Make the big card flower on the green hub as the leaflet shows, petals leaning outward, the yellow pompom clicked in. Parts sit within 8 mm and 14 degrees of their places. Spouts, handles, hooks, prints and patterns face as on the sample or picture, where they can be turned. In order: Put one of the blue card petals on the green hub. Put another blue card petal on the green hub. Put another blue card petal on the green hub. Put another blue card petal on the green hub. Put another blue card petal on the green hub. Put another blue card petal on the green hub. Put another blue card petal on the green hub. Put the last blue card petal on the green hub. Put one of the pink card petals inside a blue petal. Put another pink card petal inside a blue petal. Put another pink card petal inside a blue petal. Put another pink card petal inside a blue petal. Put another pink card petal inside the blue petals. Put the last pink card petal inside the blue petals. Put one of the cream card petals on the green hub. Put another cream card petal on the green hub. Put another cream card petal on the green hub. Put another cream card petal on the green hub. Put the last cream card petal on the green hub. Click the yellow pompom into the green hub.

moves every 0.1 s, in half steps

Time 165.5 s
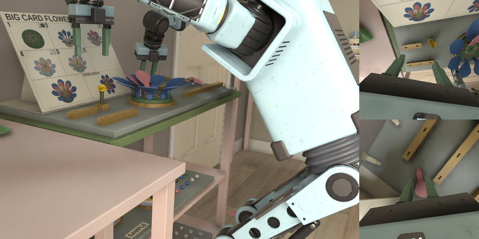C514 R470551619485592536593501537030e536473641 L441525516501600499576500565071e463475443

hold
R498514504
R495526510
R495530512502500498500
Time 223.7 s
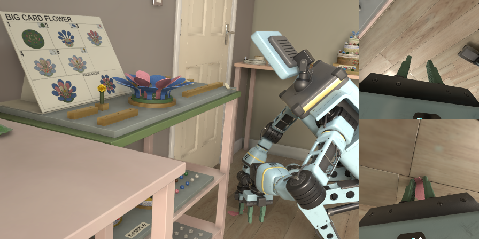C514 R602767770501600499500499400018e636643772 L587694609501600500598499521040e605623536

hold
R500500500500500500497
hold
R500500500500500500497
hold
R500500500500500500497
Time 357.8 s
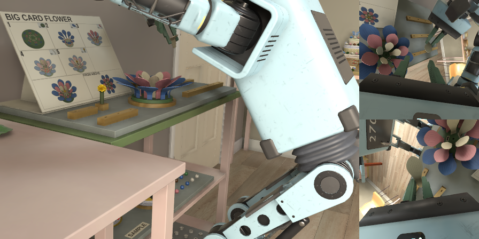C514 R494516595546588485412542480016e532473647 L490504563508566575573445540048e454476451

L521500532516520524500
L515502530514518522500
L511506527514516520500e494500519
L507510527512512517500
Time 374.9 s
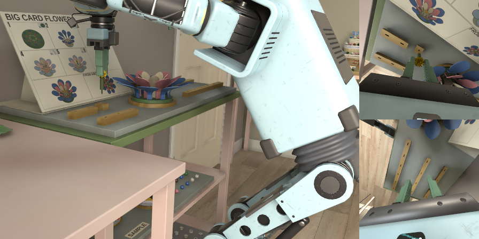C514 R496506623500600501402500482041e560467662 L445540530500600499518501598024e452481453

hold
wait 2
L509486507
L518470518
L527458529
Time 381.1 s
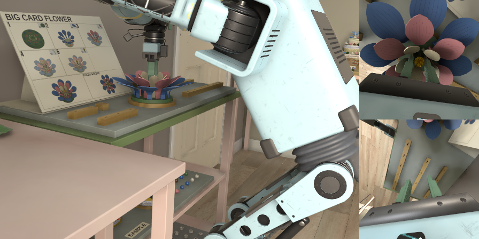C514 R496506623500600501402500482041e560467662 L479550563500600499516501599029e450478494

L500500500
L500490498
L500478498
L500464500
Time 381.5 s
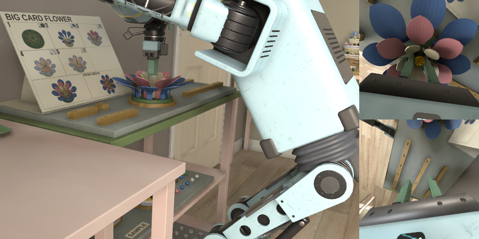C514 R496506623500600501402500482041e560467662 L479548563500600499516501599029e450476493

L500452500
L500440500
L500430500e513462491
L500428500e515460491
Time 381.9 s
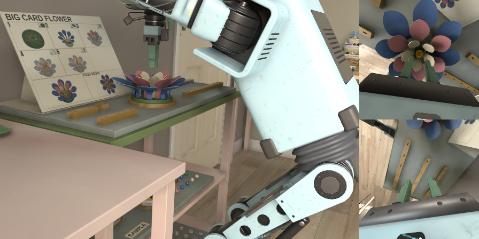C514 R496506623500600501402500482041e560467662 L479535563500600499516501599029e452470492

L500432500
L500442500
L500450500
L500460500
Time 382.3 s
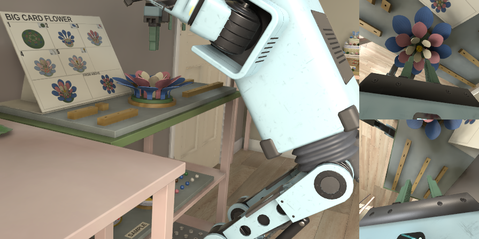C514 R496506623500600501402500482041e560467662 L479522563500600499516501599029e454464490

L500470500
L500484500
hold
hold
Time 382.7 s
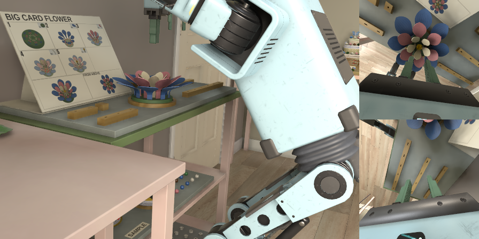C514 R496506623500600501402500482041e560467662 L479517563500600499516501599029e455463490

hold
hold
hold
hold
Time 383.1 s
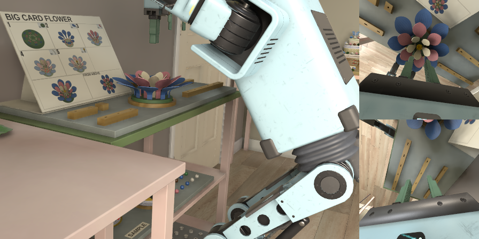C514 R496506623500600501402500482041e560467662 L479518563500600499516501599029e455463490

hold
hold
hold
hold
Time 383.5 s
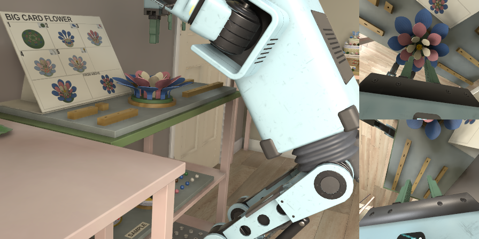C514 R496506623500600501402500482041e560467662 L479518563500600499516501599029e455463490

done
